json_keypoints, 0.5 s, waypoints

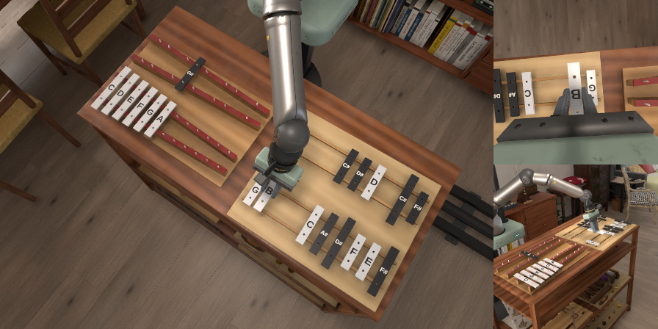R 653 368 952, 34 2 -94, 3 -100 0, 22. Base. Camera 900 503 1942, -26 -21 -94, -59 81 -2
{"arm": {"points": [611.7, 366.0, 1065.0, 652.2, 388.7, 952.4, 653.6, 346.9, 952.2]}, "base": [0.0, 0.0, 0.000]}

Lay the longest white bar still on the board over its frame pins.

{"arm": {"points": [610.5, 172.3, 1068.5, 650.6, 190.3, 955.7, 651.7, 157.4, 955.6]}}
